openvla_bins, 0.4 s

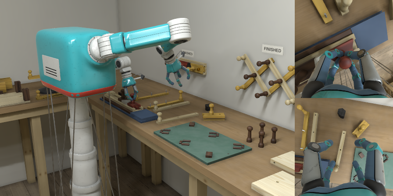R 172 -94 1889, 41 75 52, -2 58 -82, 72, tips 0 -43 123, 43 0 123, 0 43 123, -43 0 123. L -84 3 2089, 26 96 11, 74 -12 -66, 12, tips 0 11 120, 11 0 122, 0 -15 120, -11 0 122. Base. Camera 1519, -3 -96 -29

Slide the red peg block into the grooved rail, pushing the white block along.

128 128 128 128 128 128 145 128 128 128 128 128 128 128 128 128 128 128 128 104 117 167 128 128 128 0 128 128 128 128 128 128 128 127 128 128 128 128 128 128 128
